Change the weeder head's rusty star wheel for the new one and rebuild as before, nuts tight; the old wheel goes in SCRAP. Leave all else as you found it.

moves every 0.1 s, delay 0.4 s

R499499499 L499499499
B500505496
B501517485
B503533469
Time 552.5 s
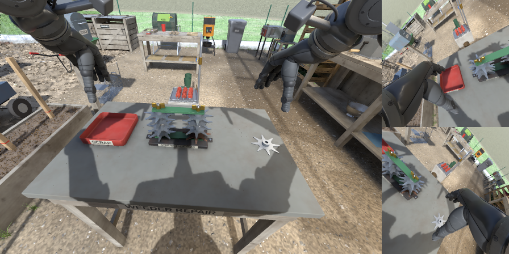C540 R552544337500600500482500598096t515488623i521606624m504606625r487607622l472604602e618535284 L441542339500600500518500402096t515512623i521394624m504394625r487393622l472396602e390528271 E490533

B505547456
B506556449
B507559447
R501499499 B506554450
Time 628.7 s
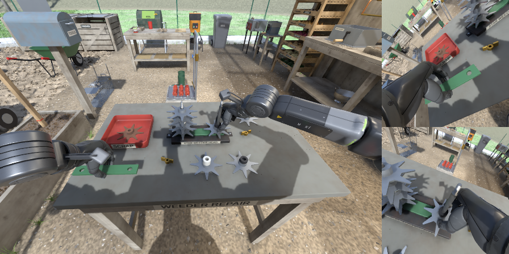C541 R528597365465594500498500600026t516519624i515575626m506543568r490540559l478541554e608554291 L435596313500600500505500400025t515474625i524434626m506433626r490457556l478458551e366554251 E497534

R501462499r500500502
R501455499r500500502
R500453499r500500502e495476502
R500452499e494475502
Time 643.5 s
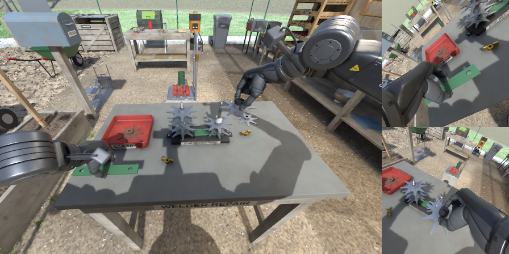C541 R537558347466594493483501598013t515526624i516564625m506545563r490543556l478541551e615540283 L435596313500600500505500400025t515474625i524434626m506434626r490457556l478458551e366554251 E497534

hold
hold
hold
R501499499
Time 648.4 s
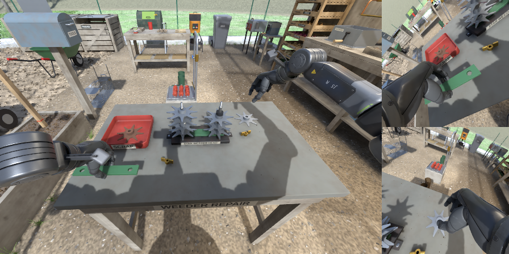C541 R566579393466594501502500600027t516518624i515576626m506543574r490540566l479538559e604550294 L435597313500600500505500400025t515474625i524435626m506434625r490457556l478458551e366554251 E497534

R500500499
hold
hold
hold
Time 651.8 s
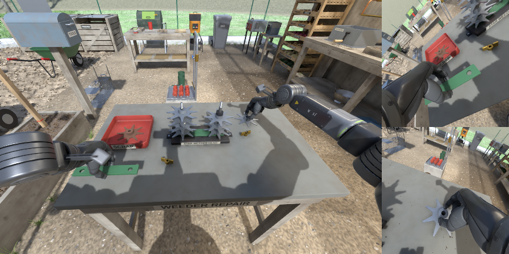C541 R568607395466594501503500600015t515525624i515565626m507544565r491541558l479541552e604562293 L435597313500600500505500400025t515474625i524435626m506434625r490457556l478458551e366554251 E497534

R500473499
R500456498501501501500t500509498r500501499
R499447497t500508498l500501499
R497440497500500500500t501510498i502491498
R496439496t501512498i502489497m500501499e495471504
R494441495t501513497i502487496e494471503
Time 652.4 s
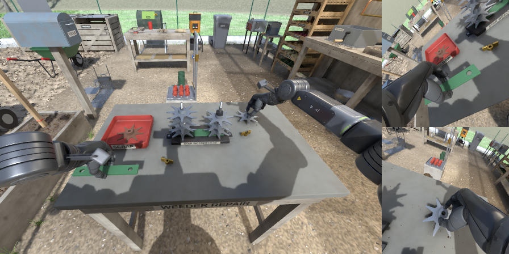C541 R568601394466594501503500600015t515525624i515565626m507544564r490542557l478541552e604560293 L435596313500600500505500400025t515474625i524435626m506434625r490457556l478458551e366554250 E497534

R491443492t501515496i502485495e494473502
R481448486500499500500t501516496i502484495e496477499
R471458478500498500500t501517495i502484495e500482496
R461474472500497500500t502517495e504490494
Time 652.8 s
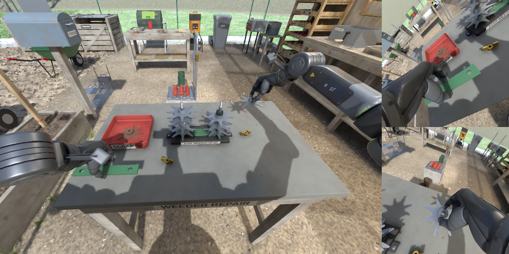C541 R567578393466594501504500600015t515526624i515565626m507545563r490543556l478542551e604550294 L435596313500600500505500400025t515474625i524435626m506434625r490457556l478458551e366554250 E497534

R457487468500496500500e505494495
R454497466500496500500
R453498466500496501500
R454499466500496501500
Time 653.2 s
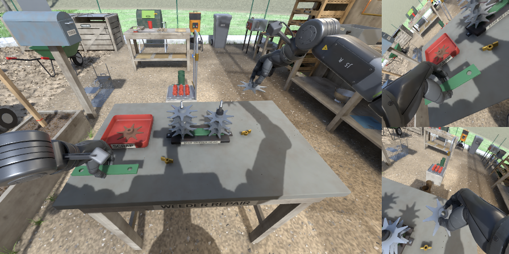C541 R559560387466594501502500600014t515526624i515565625m507545563r490543556l478542551e603540293 L435596313500600500505500400025t515474625i524435626m506434625r490457556l478458551e366554250 E497534

R456499467500496500500
R465504474500497500500
R477509483
R489508491
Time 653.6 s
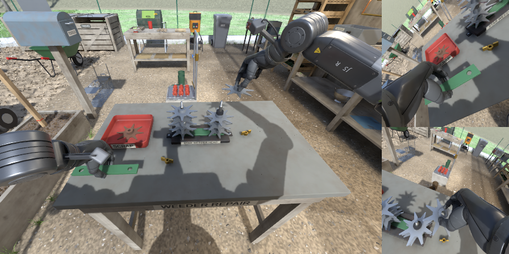C541 R540558374466594499497500600014t515526624i515565625m507545563r490543556l478542551e605538291 L435596313500600500505500400025t515474625i524435626m506434625r490457556l478458551e366554250 E497534

hold
R501499499
hold
hold
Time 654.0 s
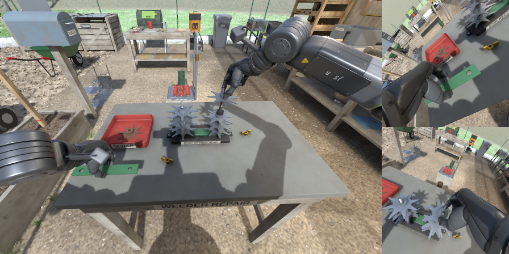C541 R528561365466594499494499600014t516526624i515565625m507545563r490543556l478542551e604538292 L435596313500600500505500400025t515474625i524435626m506434625r490457556l478458551e367554251 E497534

hold
hold
Rt500517496i503483495
hold
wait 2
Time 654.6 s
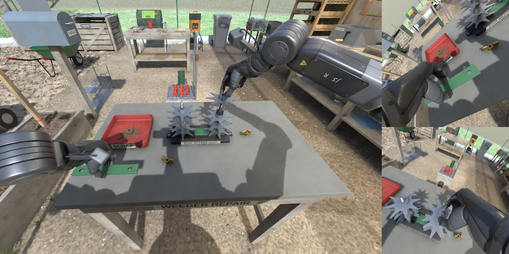C541 R527561365466594498494500600014t516526624i515565625m507545563r490543556l478542551e604539292 L435596313500600500505500400025t515474625i524435626m506434625r490457556l478458551e366554250 E497534

R501504499
R501510500
R500515500
R500516500
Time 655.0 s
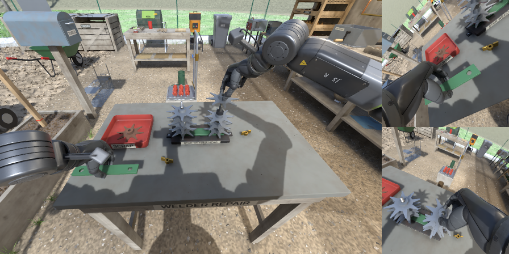C541 R527561365466594498494500600014t515526624i515565626m507545563r490543556l478542551e604539292 L435596313500600500505500400025t515474625i524435626m506434625r490457556l478458551e366554250 E497534

R500517499
R501518498
R501516498
R501513499t501513496i502487496
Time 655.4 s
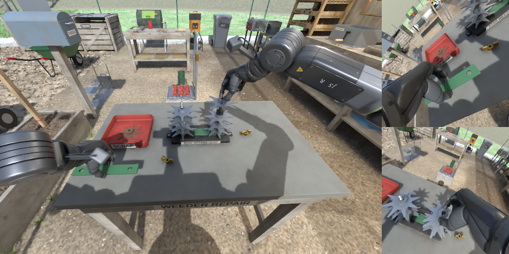C541 R527565365466594498494500600014t515526624i515565626m507545563r490543556l478542551e605540292 L435596313500600500505500400025t515474625i524435626m506434625r490457556l478458551e366554250 E497534

R501506499t500504499i500496499
Rt500499500i500501500
Rt500499500i500501500
Rt500498500i500501500
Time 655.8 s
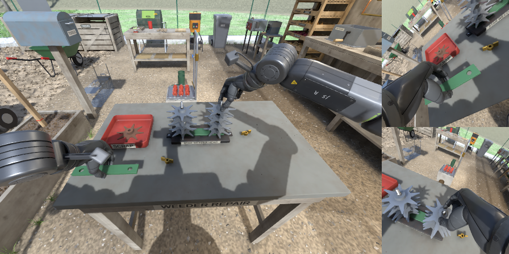C541 R527573365466594498494500600014t515526624i515565626m507545563r490543556l478542551e606544292 L435596313500600500505500400025t515474625i524435626m506434625r490457556l478458551e366554250 E497534

Rt500498500i500502500
Rt500495500i500506500m500499502r500499501l500499501
Rt500494500i500508500m500499505r500499504l500500503
Rm500500506l500499504
Rm500500506r500499507l501498506
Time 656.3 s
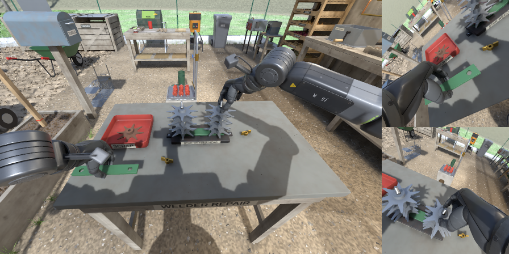C541 R527574365466594498494500600018t515524624i515567626m507545563r490543556l478542551e606545292 L435596313500600500505500400025t515474625i524435626m506434625r490457556l478458551e366554251 E497534

Rm500500505l501498503
R500494499m500499505r500499504l500500502
R500489499r500500502l500500502
R501480499
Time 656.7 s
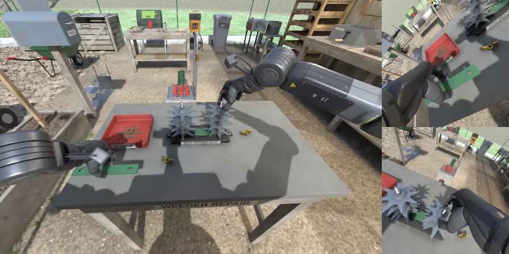C541 R527574365466594498494500600027t514518624i515575626m507545568r490541560l478541555e606545292 L435596313500600500505500400025t515474625i524435626m506434625r490457556l478458551e366554251 E497534

R501474499r500500501e497486500
R510470499500498498500l501499501
R522472499501495494500
R536481500501493490500
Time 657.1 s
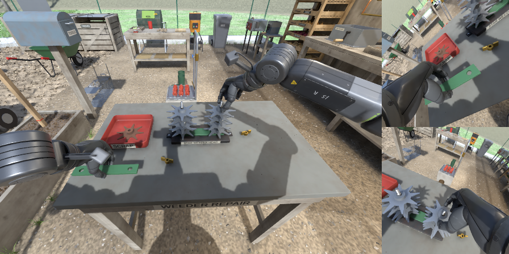C541 R527572365466594498494500600027t514518624i515576626m507544574r490540565l478540558e606544292 L435596313500600500505500400025t515474625i524435626m506434625r490457556l478458551e366554251 E497534

R545492501502491488500
R549500501502490487500
R550502500502490487500
R543501500502491489500
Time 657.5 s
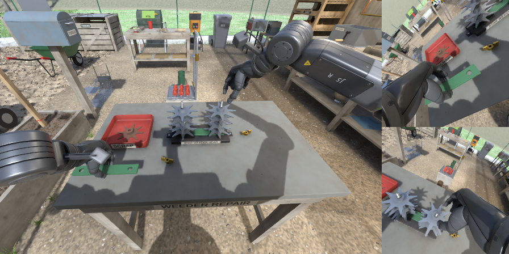C541 R533561365471596498490499599027t514517624i515576626m507544574r490540566l479539560e606539291 L435596313500600500505500400025t515474625i524435626m506434625r490457556l478458551e367554251 E497534

R533501499502493491500
R519501499501496494500
R508500499
hold
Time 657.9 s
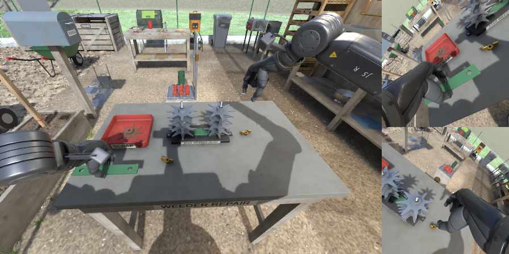C541 R552562366488599497477500597027t514517624i515576626m507544574r490540566l479539560e611538286 L435596313500600500505500400025t515474625i524435626m506434625r490457556l478458551e366554251 E497534

hold
hold
hold
hold
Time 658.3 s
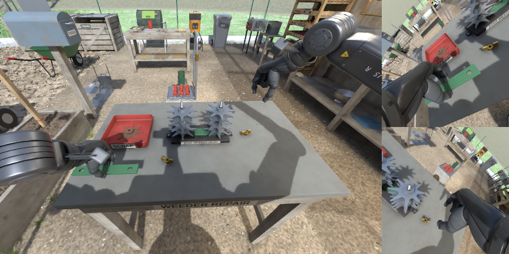C541 R559562366495600498472500596027t514517624i515576626m507544574r490540566l479539560e613539284 L435596313500600500505500400025t515474625i524435626m506434625r490457556l478458551e366554251 E497534

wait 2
Rt500496501i501506501m499500507
Rt500486501i503517501m498505525 Lt501479494m500507498
Rt501477500i505524500m498530545
Rt501476498i506521498m501552541
Ri503511498m503552525
Rt500492498i503505498m500535505
Rm500517499
